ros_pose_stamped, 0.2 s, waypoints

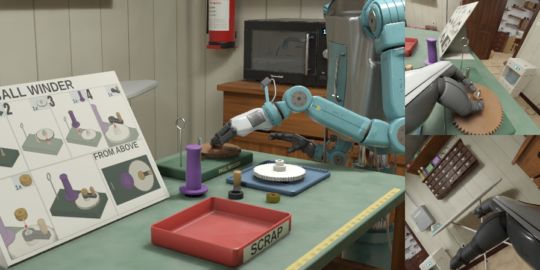R 220 -386 745, 89 46 5, 42 -86 29, 96, tips 15 -12 123, 21 106 124, 4 106 125. L 501 280 915, 62 -49 -62, -62 -78 0, 12, tips 15 -28 125, 15 -67 125, 6 -43 75. Base. Camera 612 1784 1270, -4 -97 -22, -100 5 0
right_pose: {position: {x: 0.2204, y: -0.3860, z: 0.7449}, orientation: {x: -0.638, y: -0.258, z: -0.722, w: 0.066}}
right_gripper: {position: 0.0960}
right_thumb: {thumb_x: 0.0150, thumb_y: -0.0120, thumb_z: 0.1231}
right_index: {index_x: 0.0212, index_y: 0.1056, index_z: 0.1243}
right_middle: {middle_x: 0.0040, middle_y: 0.1063, middle_z: 0.1253}
left_pose: {position: {x: 0.5007, y: 0.2795, z: 0.9147}, orientation: {x: 0.849, y: -0.297, z: 0.414, w: 0.143}}
left_gripper: {position: 0.0124}
left_thumb: {thumb_x: 0.0152, thumb_y: -0.0278, thumb_z: 0.1247}
left_index: {index_x: 0.0153, index_y: -0.0668, index_z: 0.1254}
left_middle: {middle_x: 0.0063, middle_y: -0.0435, middle_z: 0.0746}
base: {forward: 0.0000, left: 0.0000, turn_left: 0.000}

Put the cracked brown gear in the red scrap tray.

left_pose: {position: {x: 0.5007, y: 0.2796, z: 0.9149}, orientation: {x: 0.848, y: -0.296, z: 0.415, w: 0.144}}
left_gripper: {position: 0.0000}
left_thumb: {thumb_x: 0.0152, thumb_y: -0.0333, thumb_z: 0.1245}
left_index: {index_x: 0.0153, index_y: -0.0607, index_z: 0.1253}
left_middle: {middle_x: 0.0062, middle_y: -0.0439, middle_z: 0.0744}
base: {forward: -0.0001, left: -0.0001, turn_left: 0.000}
